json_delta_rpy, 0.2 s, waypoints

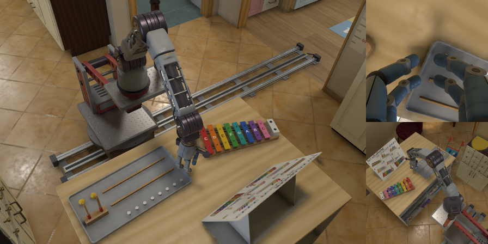R 904 -71 84, 1 1 -100, 44 -90 0, 20, tips 18 -18 147, 18 18 146, -18 18 146, -18 -17 146. Base. Camera 1509 -539 1204, -54 39 -75, 56 83 2

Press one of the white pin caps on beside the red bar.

{"arm": {"position": {"x": -0.4, "y": -30.1, "z": -7.0}, "rotation": {"roll": -0.7, "pitch": -0.2, "yaw": 2.5}, "thumb": {"thumb_x": 0.0, "thumb_y": 0.1, "thumb_z": 0.1}, "index": {"index_x": 0.0, "index_y": 0.7, "index_z": 0.2}, "middle": {"middle_x": 0.0, "middle_y": 0.9, "middle_z": 0.3}, "ring": {"ring_x": 0.0, "ring_y": -0.7, "ring_z": 0.2}}}
